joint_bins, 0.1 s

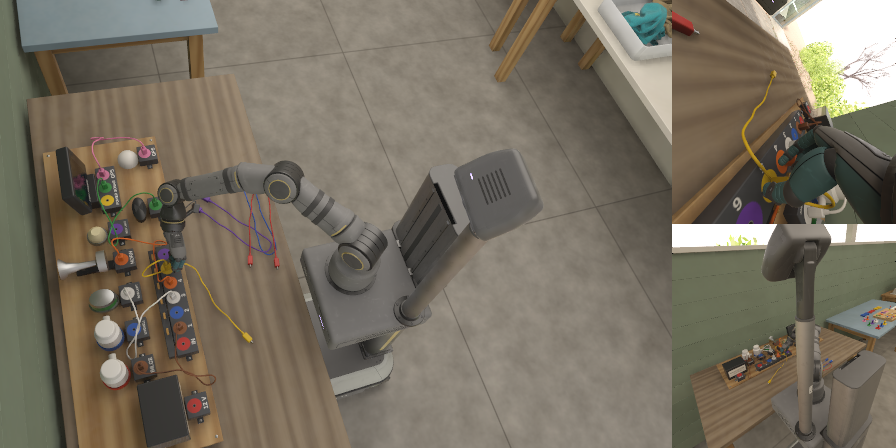R joints 51 64 30 65 16 70 -141, 528 -166 62, 31 9 -95, -8 99 7, 16, tips 13 19 105, 13 60 106, 5 37 65. Torso joints 580. Base. Camera 539 504 1556, -29 -40 -87, -93 31 17

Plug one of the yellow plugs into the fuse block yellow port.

132 128 130 134 130 122 122 50 128 128 128 128 128 128 128 127 127 128 128 128 128
